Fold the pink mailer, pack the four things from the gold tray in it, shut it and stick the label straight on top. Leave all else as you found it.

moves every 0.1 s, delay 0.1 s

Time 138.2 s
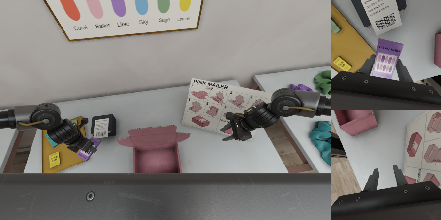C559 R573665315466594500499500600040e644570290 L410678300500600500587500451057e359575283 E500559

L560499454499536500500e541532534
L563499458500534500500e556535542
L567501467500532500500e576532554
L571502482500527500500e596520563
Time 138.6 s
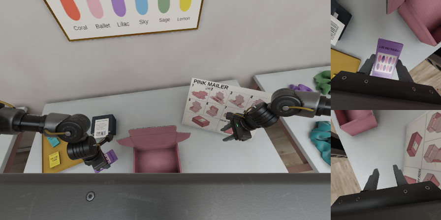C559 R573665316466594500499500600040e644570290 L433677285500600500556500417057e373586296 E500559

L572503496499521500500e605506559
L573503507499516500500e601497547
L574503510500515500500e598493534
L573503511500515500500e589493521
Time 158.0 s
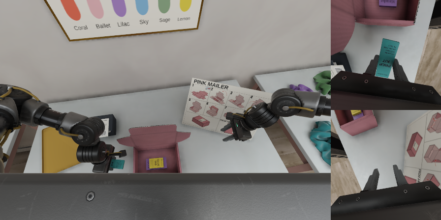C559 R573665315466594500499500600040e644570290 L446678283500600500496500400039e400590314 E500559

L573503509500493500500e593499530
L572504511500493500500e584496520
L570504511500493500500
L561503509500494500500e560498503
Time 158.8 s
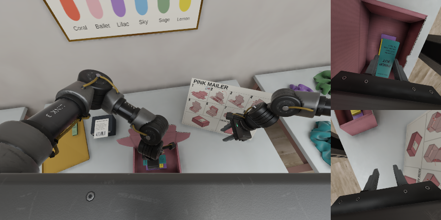C559 R572666315465594500499500600040e644570290 L489680289499600499510499401039e445588323 E500559

hold
hold
hold
hold
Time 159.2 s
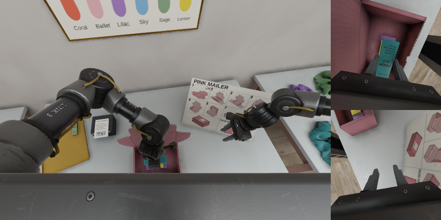C559 R573665315466594500499500600040e644570290 L490680289500600499510499401039e446587324 E500559

L501500500
hold
hold
hold
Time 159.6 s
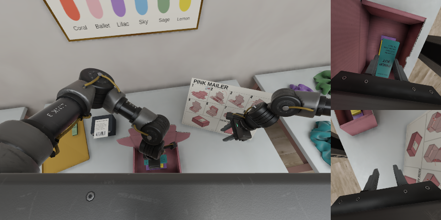C559 R572665315465594500499500600040e644570290 L490680289500600499510499401039e446587324 E500559

hold
L500515500
L500531500
L499542500
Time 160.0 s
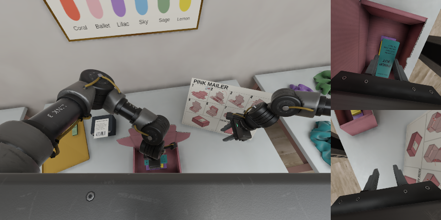C559 R572665315465594500499500600040e644570290 L490683289499600499510499401039e445588323 E500559

L499540500
L499532500
L500522500501500499515
L500511500501500499510
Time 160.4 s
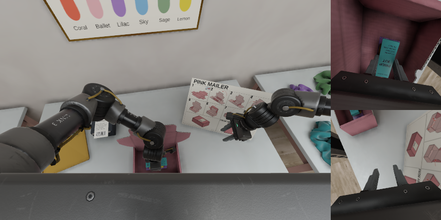C559 R573665315466594500499500600040e644570290 L490698289500600499510499401039e443599317 E500559

Le501500500
L500500500500500500500
L500495500
L500472500
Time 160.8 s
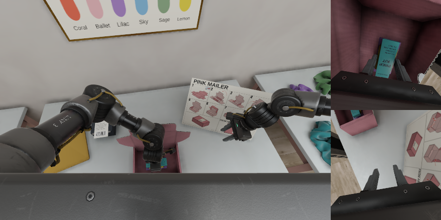C559 R572665315466594500499500600040e644570290 L490699289500600500510500401049e444599317 E500559

L497448500500499500505
L481442498500497500500e490465520
L461453494500493500500e474470516
L440473490500489501500
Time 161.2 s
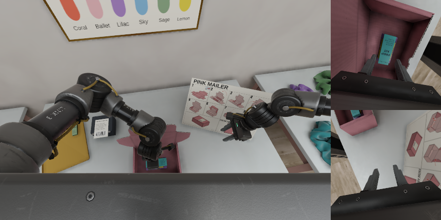C559 R572665315465594500499500600040e644570290 L486682288500600500513500401054e442591322 E500559

L428488489500486501500
L422498487499485500500
L422499488499485500500
L422500493499485500500e402490470
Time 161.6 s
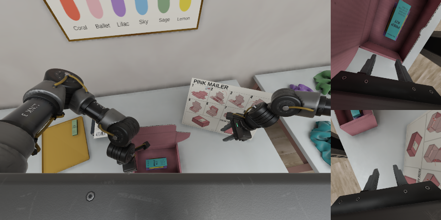C559 R573665315465594500499500600040e644570290 L460677284500600500530500405054e420587323 E500559

L423500501500483501500e399481460
L426500516500477500500e403472450
L431500530500471500500
L436501543500467500500
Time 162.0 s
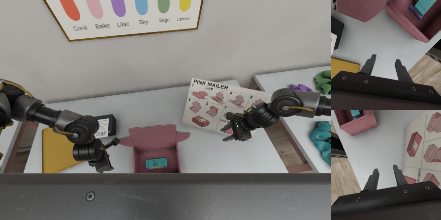C559 R572665316465594500499500600040e644570290 L432677286500600499553500415054e383581308 E500559

L439502549500466500500
L441504551500467500500
L442506551501467500500e478483478
L441508550501467500500e488489487
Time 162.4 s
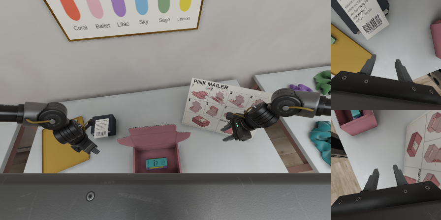C559 R572665315465594500499500600040e644570290 L409679304500600499584499446054e363570293 E500559

L440510549500467501500
L440512548500468500500
L440513547500468500500
L440513547501468501500
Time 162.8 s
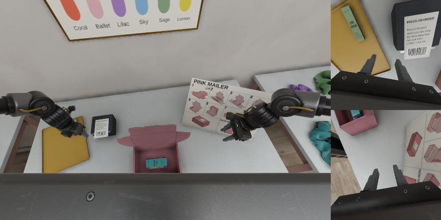C559 R573665315466594500499500600040e644570290 L383683324501600499600499491054e360568289 E500559

L442512547501468501500
L450510540501473501500
L461508532500479501500
L479504518500488501500
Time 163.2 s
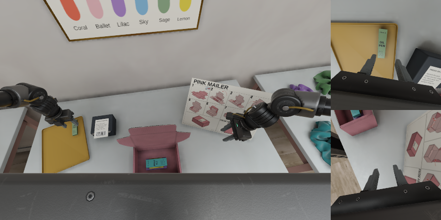C559 R573665315466594500499500600040e644570290 L366687338501600500597499524054e365573293 E500559

L492502507
L499500500
hold
hold
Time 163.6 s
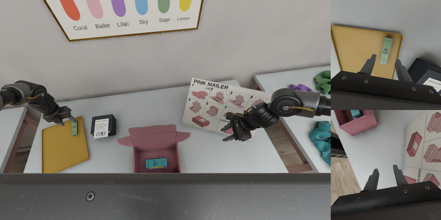C559 R572665316466594500499500600040e644570290 L362688341500600500595500531054e368576297 E500559

L500519502500499500492e512513507
L501536503500498500500e524528512
L502542502
L501532501
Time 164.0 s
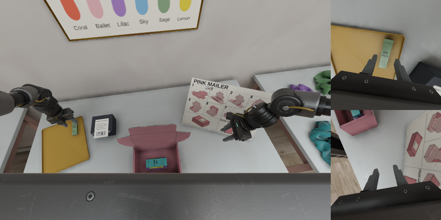C559 R573665315466594500499500600040e644570290 L362696342500600499595500533046e372580299 E500559

L500521500
L500514499
L500507500
L500503500
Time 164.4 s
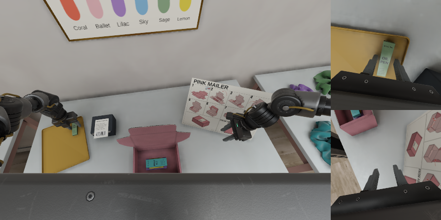C559 R573665316466594500499500600040e644570290 L362704342500600500595500533046e381590301 E500559

hold
L500500500500500500477
L500500500
hold
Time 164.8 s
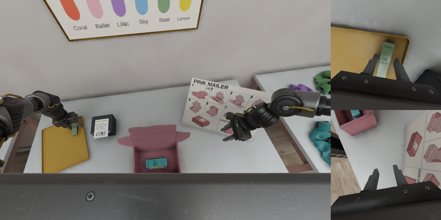C559 R573665315466594500499500600040e644570290 L362704342500600500595500533033e381590301 E500559

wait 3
L500500500500500500495
hold
hold
L500488500
L500475500
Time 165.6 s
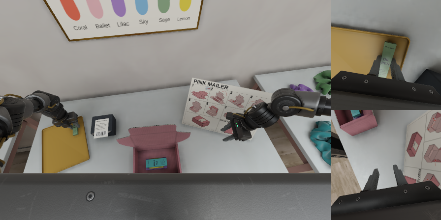C559 R572665315466594500499500600040e644570290 L362704342500600500595500533027e381590301 E500559

L500458500
L503449497500501500500
L511447490500505500500e465454484
L523454481500511499500e469459481
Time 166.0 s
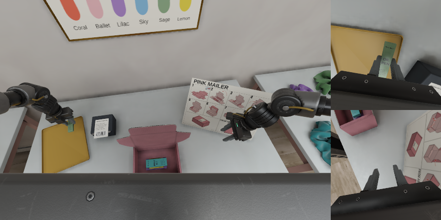C559 R573665315466594500499500600040e644570290 L363686341499600500595501531027e367574296 E500559

L538470469499520499500
L549485461499528499500
L555495455499532500500
L557498454500532500500
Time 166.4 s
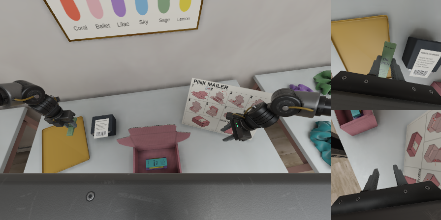C559 R573666316465594500499500600040e644570290 L380678328500600500600500499027e359566289 E500559

L557500453500531499500e499501498
L557500453499531499500e504504505
L558499453499531499500e509507511
L557499452499531500500e514512516
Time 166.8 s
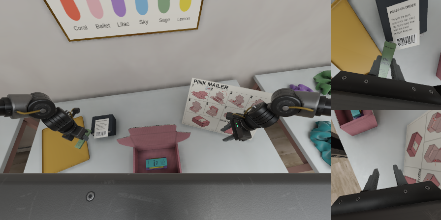C559 R573665316466594500499500600040e644570290 L399678313500600500593500464027e359566288 E500559

L556499451500531500500
L555500452500531500500
L557499453500532499500
L558500455499532500500e551530540
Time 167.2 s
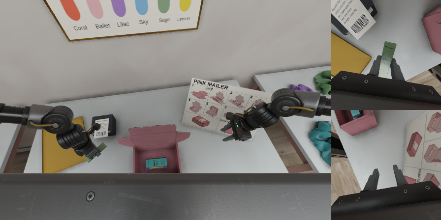C559 R573665316466594500499500600040e644570290 L423677293500600500568500426027e369575298 E500559

L561500464499529500500e569531547
L565501476500525500500e585529549
L568502490500520500500
L569503501500516500500
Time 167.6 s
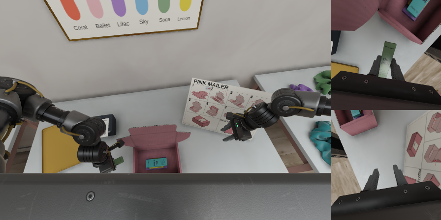C559 R572665315466594500499500600040e644570290 L446678282500600500539500408027e398586315 E500559

L569503508500513500500
L568504510500513500500
L567503510500513500500e574501511
L565503510500513500500e567499506
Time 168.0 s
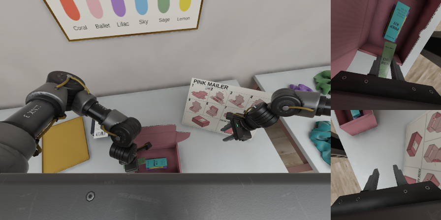C559 R572665315466594500499500600040e644570290 L469679285500600500524500403027e421589322 E500559

L557502509500511500500e555498502
L544502507500508500500e540499499
L525501504
hold
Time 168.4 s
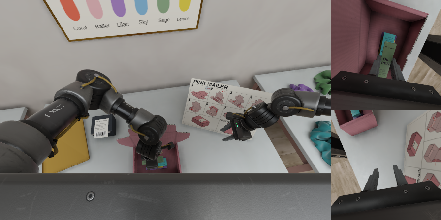C559 R572666315465594500499500600040e644570290 L489680289499600500511500401027e442588323 E500559

hold
L499500500
L500500500500501500500
hold
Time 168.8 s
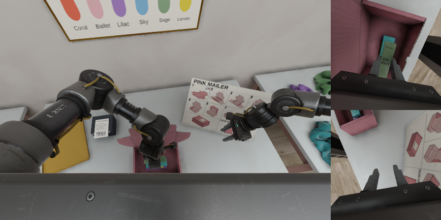C559 R573665315466594500499500600040e644570290 L490680289500600500511500401027e445588323 E500559

L500500500
hold
hold
hold
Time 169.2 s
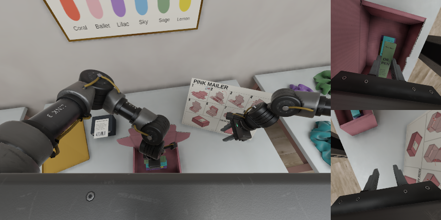C559 R572666315465594500499500600040e644570290 L490680289500600500510500400027e445588323 E500559

L499500500
L499500500
hold
hold
L499513500
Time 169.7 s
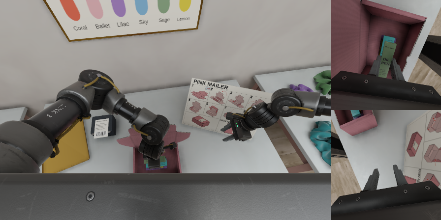C559 R572666315465594500499500600040e644570290 L490680289500600500510500401027e445588323 E500559

L499525500
L499535500
L500533500
L500527500
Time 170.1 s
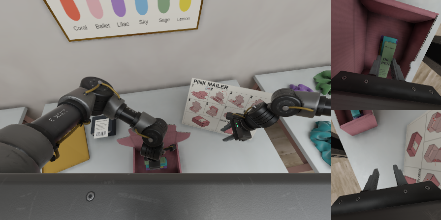C559 R572665315465594500499500600040e644570290 L490690289499600500510500401027e444594321 E500559

L500520500500500499515
L500511500500500500510
hold
hold
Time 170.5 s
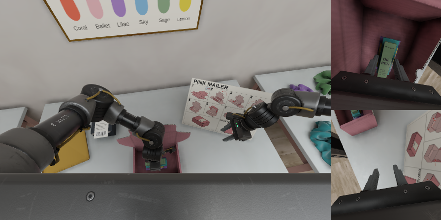C559 R573665315466594500499500600040e644570290 L490697289499600500510500401037e443599317 E500559

L500496500
L500479500e502486509
L499460500500500499503e503474515
L492450499
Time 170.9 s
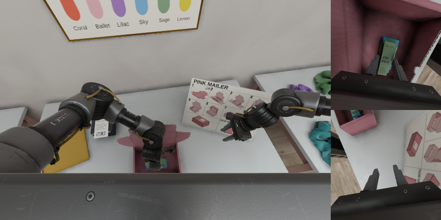C559 R572665315466594500499500600040e644570290 L490692289500600500510500401037e443598318 E500559

L480453498
L464465498
L453478498
L452488497
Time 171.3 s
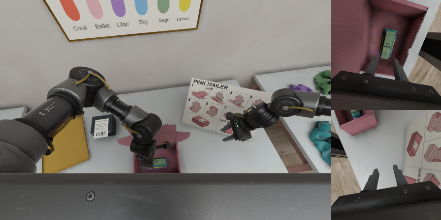C559 R572666315465594500499500600040e644570290 L478675288501600500510500400040e434585325 E500559

L461492497
L478495498
hold
hold
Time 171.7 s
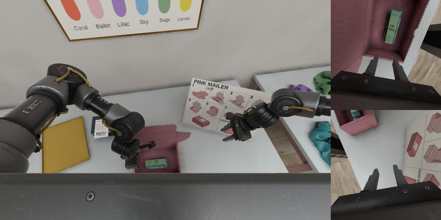C559 R573665315466594500499500600040e645570290 L469673288501600500510500401040e425584325 E500559

hold
hold
hold
L499500500 B499500501
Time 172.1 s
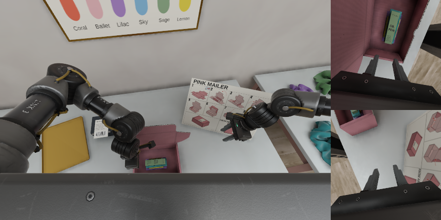C559 R572666315465594500499500600040e644570290 L469673288500600500510499401040e424584325 E500559

B492500504
B479500511
B463499520
B451498529
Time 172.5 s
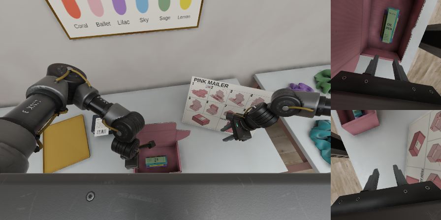C559 R572666314465594499499501600040e643570288 L468673286500600499510499401040e424583322 E500559

B443498532
R498498497 B438498532
L499500499 B440498532
B445498530
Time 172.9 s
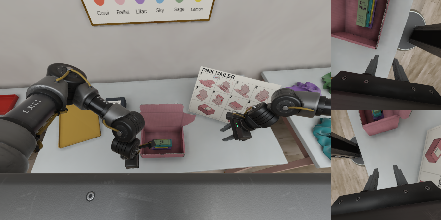C559 R573665316466594500499500600040e645570291 L469673288500600500510500401040e425584325 E500559

B456498524
B469499516
L501501503 B484499507
hold
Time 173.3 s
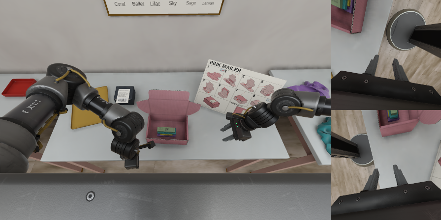C559 R572665316466594500499500600040e644570292 L468673288500600500510500401040e424584327 E500559

R501502504
hold
hold
hold
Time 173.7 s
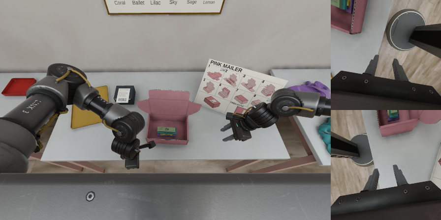C559 R572666315465594499499500600040e644570289 L469673287500600499510499401040e424584324 E500559

hold
L499500500
hold
hold
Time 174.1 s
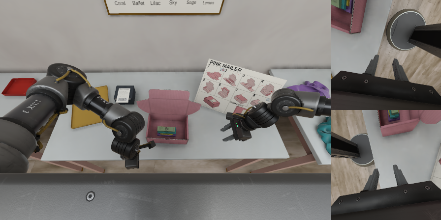C559 R573666316466594500499500600040e644570290 L469673288500600500510500401040e424584325 E500559

hold
hold
R496499508501502506500 L497498513501500493500 B500500500
R491498519501504512500 L494496529501500486500
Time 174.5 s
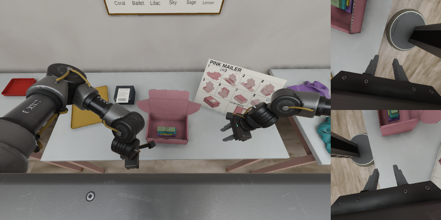C559 R572666316465594500499500600040e644570290 L469673288501600500510499400040e424584325 E500559

R486498531502506520500 L489493548502499477500e394485470
R481496537503507524500 L486491558502499472500e388484454
R481496541504508527500 L484489568504499467500e397486443
R481495543504508529500 L484487571505499466500e422492444
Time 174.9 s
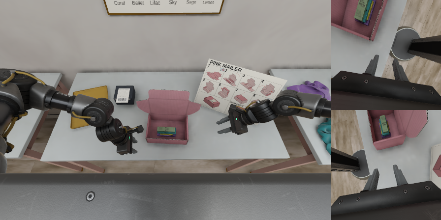C559 R566664329439579506508498600040e645574287 L465671308534594502511498401040e385578310 E500559

R482495544504509530500 L485487573506499464500e446496454
R483496544504509529500 L486486574506499464500
R485497538504508525500 L485488574505499464500
R487498531503506520500 L484488572505499465500
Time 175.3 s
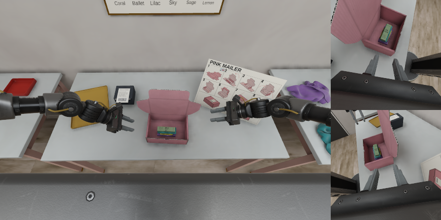C559 R560663343418555516518499598040e641581288 L459666332567574507511500401040e371578299 E500559

R491498518502503513500 L485489562504499470500
L488491547504499476500
R500499501 L493494528502499485500
R501500499500501500500 L498498511
